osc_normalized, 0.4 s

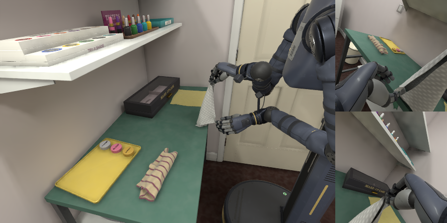R 405 -22 715, 59 -26 -77, 70 -31 64, 0, tips 15 40 126, 22 52 126, 5 51 126, -13 47 122, -27 49 109. L 344 17 527, 88 -30 -38, -32 -95 0, 30, tips 15 -24 124, 21 -69 125, 4 -69 126, -13 -70 122, -27 -72 109. Base. Camera 230 784 1021, 40 -77 -50, -90 -44 -6

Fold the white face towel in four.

[0.000, 0.000, 0.000, 0.000, 0.000, 0.000, 1.00, 0.000, 0.000, 0.000, 0.000, 0.000, 0.000, 0.000, 0.000, 0.000, 0.000, 0.000, 0.000, 0.000, 0.000, 0.000, 0.061, 0.006, -0.033, 0.000, 0.000, 0.000, 0.37, 0.000, 0.000, 0.000, 0.000, 0.000, 0.000, 0.000, 0.000, 0.000, 0.000, 0.000, 0.000, 0.000, 0.000, 0.000, 0.000, 0.000, 0.000]
